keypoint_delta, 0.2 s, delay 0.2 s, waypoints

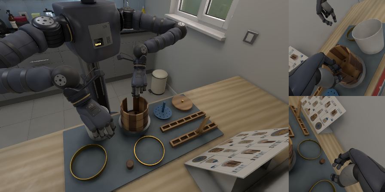R -123 430 280, 0 100 0, 82 0 -57, 18, tips 15 31 125, 24 63 126, 6 64 125, -10 40 66, -21 40 59. L -23 478 537, 1 100 -4, 3 4 100, 3, tips 15 -38 124, 24 -55 126, 7 -56 125, -10 -43 56, -22 -42 51. Base. Camera 1530, 3 67 74, 100 -5 0

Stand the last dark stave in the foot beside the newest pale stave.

R500500499496500503504500498t500499500i500501500m500500500r500500499l500500499 L500518500500500496500500504t501490496i499505498m500504498r500500500l500500500 B500500500
